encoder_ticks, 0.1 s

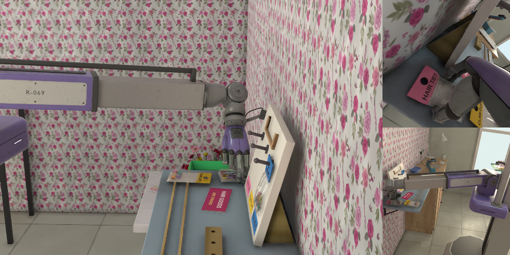R joints -28 84 278 -35 -94 106, 755 252 14, 0 1 -100, 22 -98 -1, 56, tips 15 9 122, 24 79 122, 7 82 123, -9 31 78, -19 32 70. Torso joints 591. Base. Camera 905 -1092 552, -20 94 -28, 98 21 0
1729,3007,278,1647,974,3251,56,15,9,122,24,79,122,7,82,123,-9,31,78,-19,32,70,591,0,0,2048

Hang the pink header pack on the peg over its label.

1729,3006,278,1646,975,3252,58,15,7,122,23,77,122,7,80,123,-9,31,77,-18,33,71,591,0,0,2048
